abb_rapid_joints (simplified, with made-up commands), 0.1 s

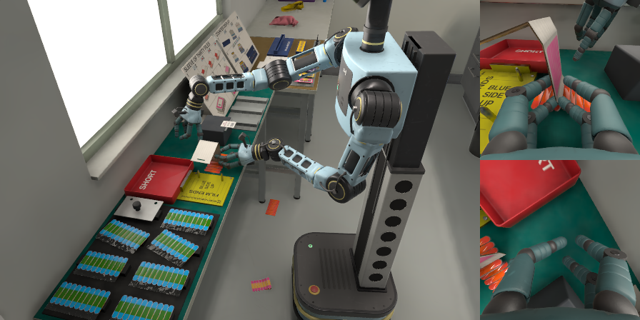R joints 59 6 -38 43 38 -73 62, 679 -117 872, 32 17 -93, 72 -68 12, 12, tips 18 2 126, 19 30 131, -19 11 131, -19 -73 128. L joints 4 -1 -47 86 -65 -43 164, 528 -34 839, 96 -11 -27, -11 -99 1, 12, tips 18 12 132, 19 -16 132, -19 -8 131, -19 4 129. Torso joints 713. Base. Camera 335 1083 1675, 9 -79 -60, -100 -8 -3
T_ROB_R: MoveAbsJ [59.3,5.7,-38.4,43.1,37.9,-72.9,62.4], v10, fine, tool0;
T_ROB_R: g_MoveTo 11.6;
T_ROB_R: Set_thumb [18.3,2.2,126.1];
T_ROB_R: Set_index [18.6,30.1,131.4];
T_ROB_R: Set_middle [-18.6,11.4,131.1];
T_ROB_R: Set_ring [-18.6,-72.8,128.1];
T_ROB_L: MoveAbsJ [3.9,-0.9,-46.8,86.2,-64.9,-42.6,163.9], v10, fine, tool0;
T_ROB_L: g_MoveTo 11.8;
T_ROB_L: Set_thumb [18.1,12.1,131.5];
T_ROB_L: Set_index [18.6,-15.8,131.8];
T_ROB_L: Set_middle [-18.6,-8.0,131.0];
T_ROB_L: Set_ring [-18.6,3.6,129.5];
Set_torso [712.7];
Set_base [0.0,0.0,0.0];

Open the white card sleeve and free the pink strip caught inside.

T_ROB_R: MoveAbsJ [59.6,5.4,-38.4,42.4,38.0,-72.7,62.2], v30, fine, tool0;
T_ROB_R: g_MoveTo 11.5;
T_ROB_R: Set_thumb [18.2,2.4,126.0];
T_ROB_R: Set_index [18.6,30.2,131.4];
T_ROB_R: Set_middle [-18.6,11.4,131.2];
T_ROB_R: Set_ring [-18.6,-73.8,127.6];
T_ROB_L: MoveAbsJ [4.1,-1.1,-46.5,86.0,-62.6,-43.0,161.4], v50, fine, tool0;
T_ROB_L: g_MoveTo 10.5;
T_ROB_L: Set_thumb [18.1,12.0,131.5];
T_ROB_L: Set_index [18.6,-14.7,131.6];
T_ROB_L: Set_middle [-18.6,33.8,95.5];
T_ROB_L: Set_ring [-18.6,-36.2,91.7];
Set_base [-0.1,-0.1,0.0];
